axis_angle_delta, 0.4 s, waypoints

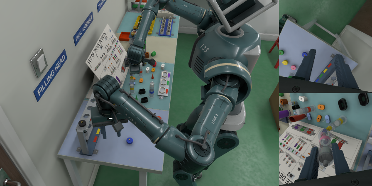R 438 -70 236, 18 -54 -82, -24 78 -57, 25. L 418 418 326, 0 0 -100, 94 35 0, 37. Base. Camera 244 899 991, 12 -72 -69, -99 -16 0

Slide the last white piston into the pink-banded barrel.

right position: -1.4 1.3 4.5; rotation: -0.97 -0.12 0.20 2.3; gripper: 1.5
left position: 0.0 0.0 0.0
base: 0.0 0.0 0.0
